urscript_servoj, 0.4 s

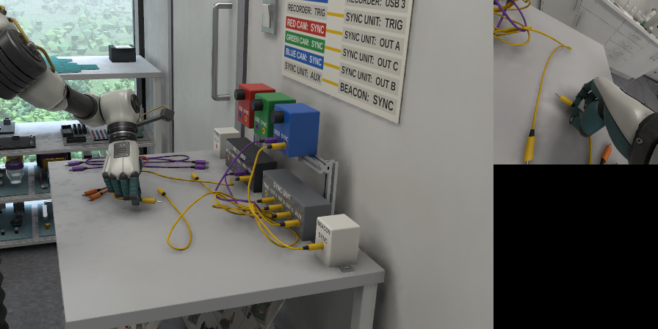R joints -33 48 102 27 -100 169, 126 -547 11, 6 -13 -99, -90 -44 0, 0, tips 17 38 106, 19 54 108, 7 45 63, -10 43 56, -22 42 51. Torso joints 440. Base. Camera -856 -1208 494, 88 36 -31, 39 -92 3
servoj([-0.5689, 0.8460, 1.7889, 0.4778, -1.7519, 2.9505])
rq_move(255)
set_thumb([0.017, 0.038, 0.106])
set_index([0.019, 0.054, 0.108])
set_middle([0.007, 0.045, 0.063])
set_ring([-0.010, 0.043, 0.056])
set_little([-0.022, 0.042, 0.051])
set_torso([0.440])
set_base([0.000, 0.000, 0.0000])

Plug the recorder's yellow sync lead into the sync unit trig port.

servoj([-0.5589, 0.8841, 1.8032, 0.4876, -1.7837, 2.9261])
rq_move(254)
set_thumb([0.018, 0.044, 0.103])
set_index([0.020, 0.048, 0.105])
set_ring([-0.010, 0.043, 0.055])
set_little([-0.021, 0.041, 0.051])
set_base([0.000, 0.000, 0.0001])
